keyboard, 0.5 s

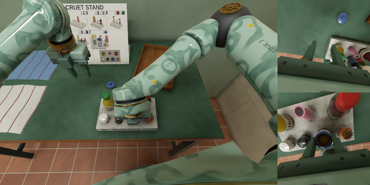R -19 449 191, 0 98 20, 100 0 2, 43. L -220 352 319, 0 100 0, 100 0 -1, 42. Base. Head -15 56. Camera 1327, 0 83 56, 100 0 0

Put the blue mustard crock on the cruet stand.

R> f8 x5
